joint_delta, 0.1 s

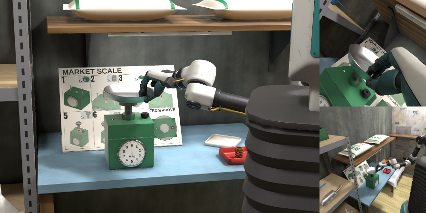R joints -5 17 107 -32 -42 51, 501 -368 231, 52 -27 -81, 72 -37 59, 0, tips 15 40 124, 23 56 127, 5 55 125, -10 43 56, -22 42 51. Torso joints 433. Base. Camera 62 1148 620, 24 -94 -26, -97 -25 1

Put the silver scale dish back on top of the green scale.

R501500499500499500514t501490499i500510499m501510500r500499502l501499501 B500500500
